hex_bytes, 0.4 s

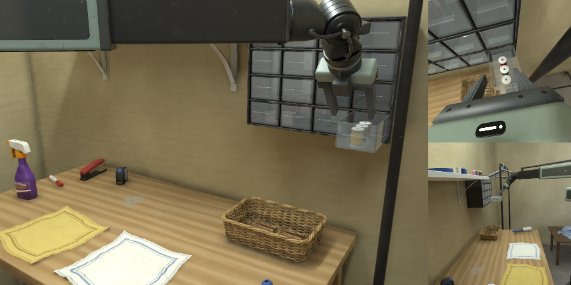R 312 168 849, 37 74 56, 84 -1 -55, 69. Camera 1363, 0 27 96, 100 0 0

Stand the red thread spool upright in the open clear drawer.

5406D958B8008008005DA
